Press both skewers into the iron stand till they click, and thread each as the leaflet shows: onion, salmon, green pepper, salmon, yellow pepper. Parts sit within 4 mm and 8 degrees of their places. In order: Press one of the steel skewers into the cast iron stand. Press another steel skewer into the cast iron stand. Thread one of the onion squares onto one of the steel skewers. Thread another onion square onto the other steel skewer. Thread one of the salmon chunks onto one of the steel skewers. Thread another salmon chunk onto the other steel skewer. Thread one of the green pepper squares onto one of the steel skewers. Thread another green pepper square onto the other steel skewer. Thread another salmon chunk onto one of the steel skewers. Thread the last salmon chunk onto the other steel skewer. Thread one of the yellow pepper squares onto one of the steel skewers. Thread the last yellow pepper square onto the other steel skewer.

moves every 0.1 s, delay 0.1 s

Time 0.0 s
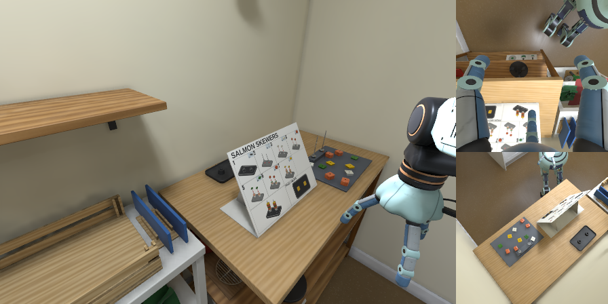C527 R575588326500600501402500479142t500418647i571541647m429541647e540514248

hold
B500498500
B501494500
B503488499
B505481499
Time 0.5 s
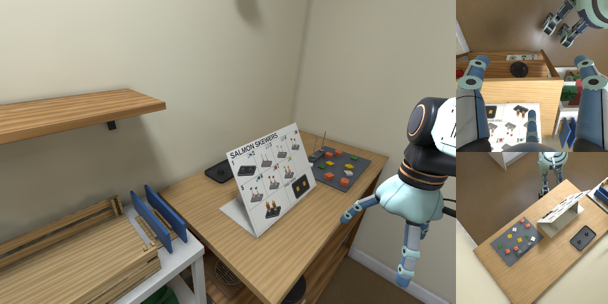C527 R575588326500600501402501479142t500418647i571541647m429541647e540514247

B506476499
B506472498
B507469498
B507466498
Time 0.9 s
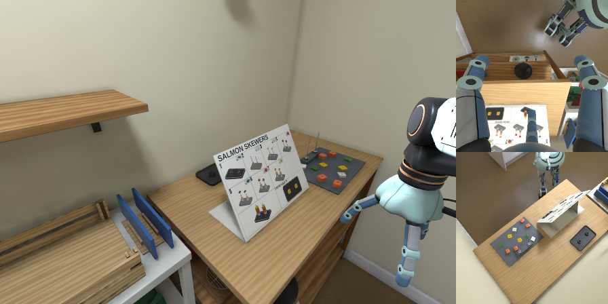C527 R575588326500600501402500479142t500418647i571541647m429541647e538514247

B508465498
B508465498
B507466498
B507469498
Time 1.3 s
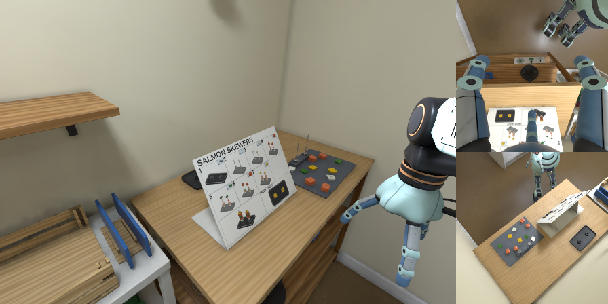C527 R575588326500600501402500479142t500418647i571541647m429541647e538514247

B506472499
B505476499
B504481499
B503487499
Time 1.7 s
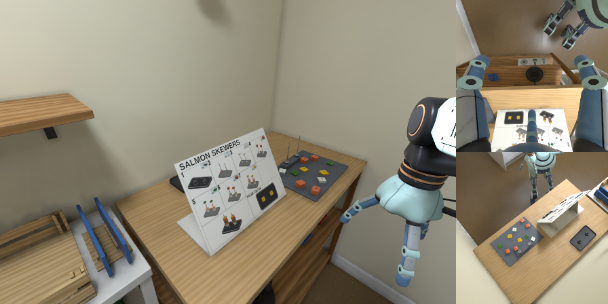C527 R575588326500600500402500479142t500418647i571541647m429541647e538514247

B502494499
B502498500
B504496500
B507492500
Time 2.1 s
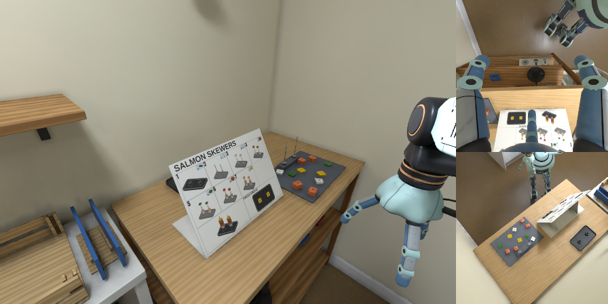C527 R575588326500600501402500479142t500418647i571541647m429541647e540514248

B512487499
B517482499
B520479498
B523475498
